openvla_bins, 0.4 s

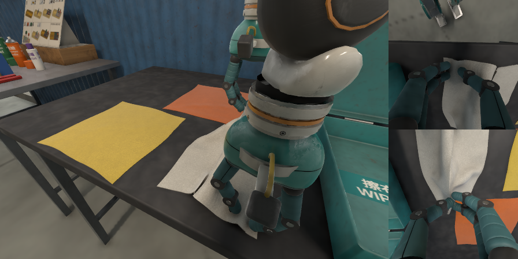R 106 -53 340, 0 82 57, -89 -27 38, 0, tips 0 -6 142, 12 5 144, -12 3 145. L 75 113 229, 0 82 57, -88 -27 39, 13, tips 0 17 146, 12 -13 147, -12 -13 147. Base. Head 0 34. Camera 240, 0 -82 -57

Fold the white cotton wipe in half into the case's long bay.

128 128 128 128 128 128 0 128 128 128 128 128 128 128 128 128 135 131 124 128 128 128 24 128 127 128 128 127 128 128 128 129 128 128 128 128 128
